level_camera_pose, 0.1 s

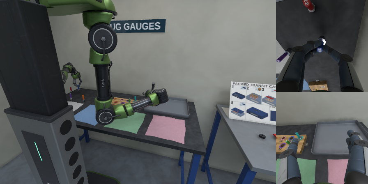R 118 396 926, 19 37 91, 98 0 -20, 126, tips 0 -75 146, 12 74 147, -12 74 147. L -677 487 1376, 0 100 0, 52 0 86, 3, tips 0 10 144, 12 -10 146, -12 -12 147. Base. Camera 577, 0 38 93, 100 -1 0
R530599482519537591598500480126t500500500i500500500m500500500 L331622594500600500552500586003t500500500i500500500m500500500 B500500500

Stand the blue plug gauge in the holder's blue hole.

R530599481 L332610593500600500553500585000t500492497i500505498m500509497
